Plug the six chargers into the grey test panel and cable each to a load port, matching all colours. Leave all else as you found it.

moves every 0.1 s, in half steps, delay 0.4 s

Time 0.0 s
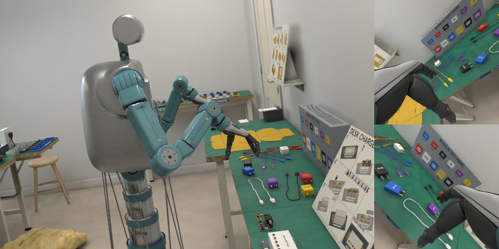C511 R536626665500600500599500512096t515488623i521606624m504606625e466607613 L511607751500600500401500488096t515512623i521394624m504394625e446614767

hold
R499484502501494498500t500506501i500494501m500494500
R497460505503486495500t500511501i500489501m500488500
R494432508503474492500t500511501i500488501m500488500
R492410514505464489500t500512500i500488500m500488500
R491392516506458487500t500512500i500489500m500488500
R491384516508456489500t500513501m500496500
R490380515508454489500t500502500i500499500m500499500
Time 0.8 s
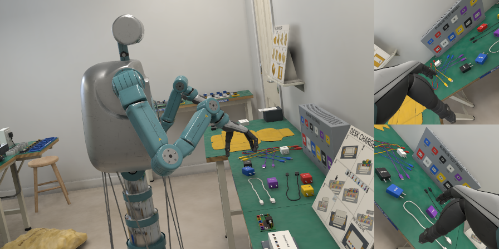C511 R535621666502600502598498519087t515496624i521597626m504598625e467606612 L511607751500600500401500488096t515512623i521394624m504394625e446614767

R491380516509454487500t500502500i500498500m500499500
R491386516508456486500t501517498i500488499m500492499
R492394514508460489500t500501500i500499500m500497500
R492412511506466492500t500507500i500496500m500496500
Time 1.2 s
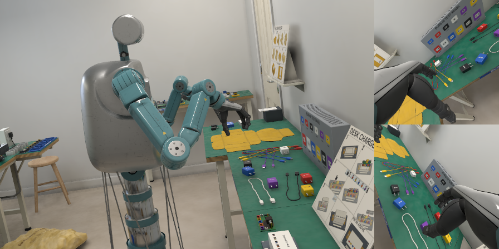C511 R534598669510599508587488547061t515510625i521585626m504587625e476600608 L511607751500600500401500488096t515512623i521394624m504394625e446614767

R494434508505474493500t499491500i500506500m500502500
R498462506503484495500m500501500
R500484503
Rt500497500
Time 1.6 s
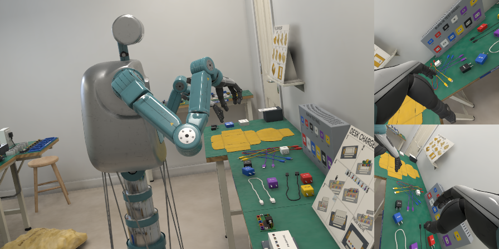C511 R532574673515597517567477570050t516517624i521580625m504583625e488590607 L511607751500600500401500488096t515512623i521394624m504394625e446614767

hold
R500502500
hold
B500500501
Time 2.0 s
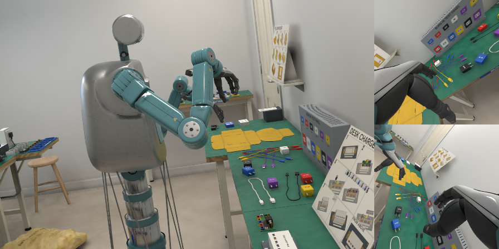C511 R532567674516597520559474576059t515510624i521584625m504584625e494585608 L511607751500600500401500488096t515512623i521394624m504394625e446614767

B502502507
B504504519
B507507532
B510511544
B512513554
B513515563
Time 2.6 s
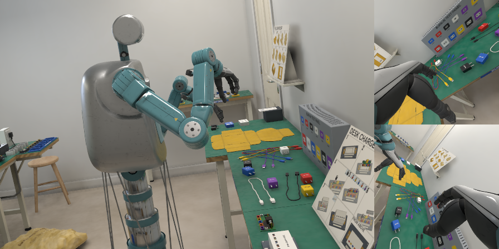C511 R532567676516596521558474577060t515509624i521584625m504584625e494586609 L510607752500600500401500487096t515512623i521394624m504394625e445614768

B514517569
B515518573
B516518575
B516518576
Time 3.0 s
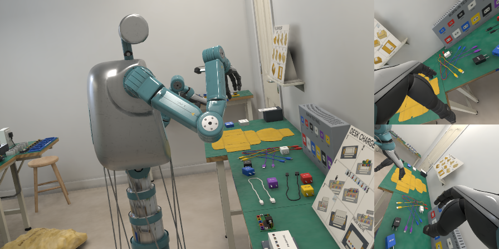C511 R538567697513597523547474584060t515509624i521584625m504584625e508586623 L505607770500600500404500473096t515512623i521394624m504394625e440614775

B515518573
B514516568
B513514561
B511512553
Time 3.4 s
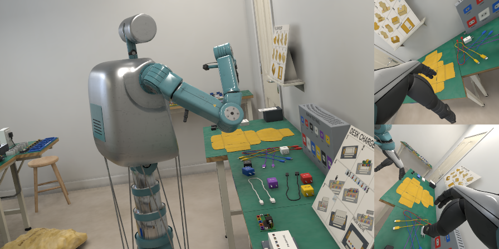C511 R541567732507597525527474593060t515509624i521584625m504584625e528586652 L493607795500600500412500452096t515512623i521394624m504394625e428614785

B509510543
B506508531
B504505518
hold
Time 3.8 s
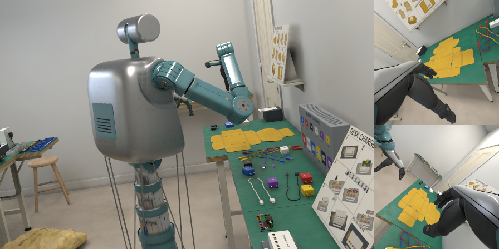C511 R537567763502597526508474596060t515509624i521584625m504584625e540585683 L477607815500600500424500435096t515512623i521394624m504394625e415614793

hold
hold
hold
hold
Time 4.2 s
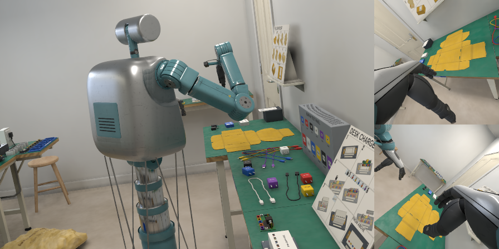C511 R533567775500597526500474597060t515509624i521584625m504584625e544585699 L469607823500600500429500429096t515512623i521394624m504394625e408614795

hold
hold
Ri500501500
Rt500497500i500505501m500502500
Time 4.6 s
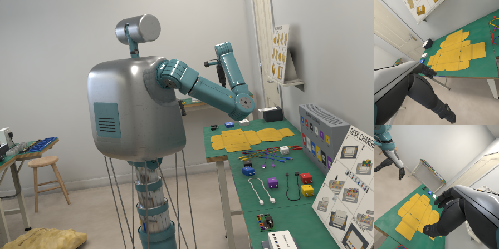C511 R533567774500597526500474597060t515509624i521584625m504584625e544586699 L470607822500600500429500430096t515512623i521394624m504394625e408614795

Rt500490501i501512501m501509501
Rt500483500i502516500m502516501
Rt501482498i502515498m502519500
Ri502510498
Rm501507499
hold
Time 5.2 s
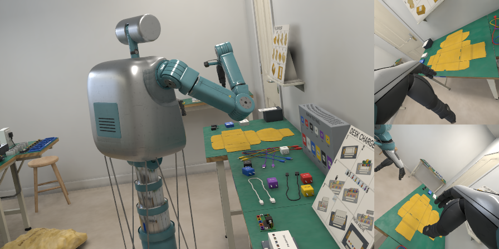C511 R533567775500597526500474597068t515506625i521590626m504587625e544586699 L470607822500600500429500430096t515512623i521394624m504394625e408614795

hold
hold
hold
R511512481498508499500t500510501i500496501m500496500
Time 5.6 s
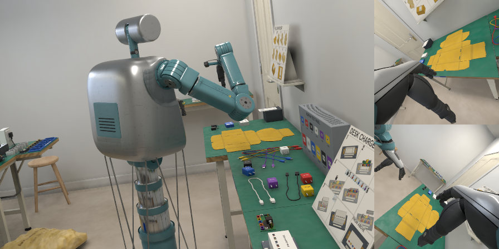C511 R533567775500597526500474597096t516489623i524606624m506605626e544586699 L470607822500600500429500430096t515512623i521394624m504394625e408614795

R522524459494518498500t500516502i500490501m500490500
R535536437491526499500t499516501i500487501m500488500
R547546423490532498500t499513500i500488500m500488500
R564554420487536498500t500505500i500489500m500488500e476516409
R575556418485538497500t500502500i500499500m500499500e469512415
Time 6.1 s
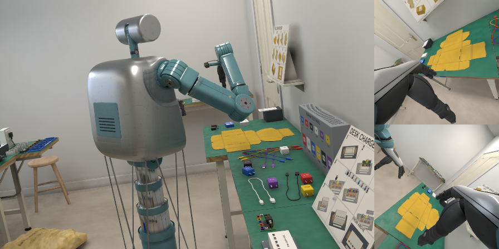C511 R535569772502597525504475597096t516493624i524603625m507604625e544586697 L470607822500600500429500430096t515512623i521394624m504394625e408614795

R577556415485540497500t501514499i500495500m500494499e464510416
R571556410486540495500t500502500i500498500m500498500e457508418
R564556406485540494500t500506500i500496500m500495500e450510425
R556556403483540496500t500495501i500498500e446512435
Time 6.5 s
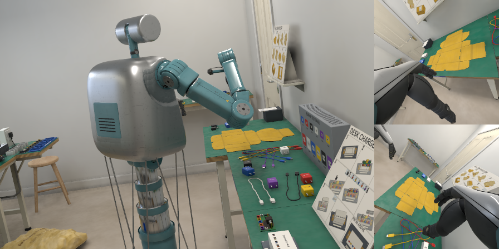C511 R546579756508598516527482595066t515507624i524588626m507588625e540589680 L469607822500600500429500430096t515512623i521394624m504394625e408614795

R549556400485540497500t500496500
R541558400485540497500t500496500
R531558400485540497500
R526558401486540495500
